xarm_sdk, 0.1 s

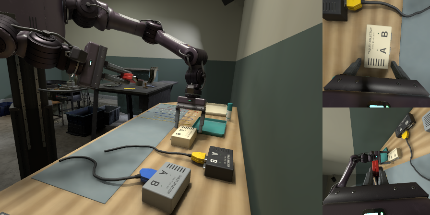R 427 262 246, 2 95 -30, 23 -30 -93, 15. L 405 537 41, 16 -22 -96, -82 -58 0, 88. Camera 938 61 299, -82 52 -25, 53 85 5
right.set_servo_cartesian([426.6, 262.2, 245.7, -107.9, -12.8, 2.9])
right.set_gripper_position(116)
left.set_servo_cartesian([404.9, 536.7, 40.6, -179.7, -15.9, -54.7])
left.set_gripper_position(678)

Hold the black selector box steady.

right.set_servo_cartesian([426.2, 261.6, 246.0, -108.0, -12.8, 2.9])
right.set_gripper_position(0)
left.set_servo_cartesian([416.3, 532.6, 86.4, -179.8, -15.9, -54.7])
left.set_gripper_position(701)
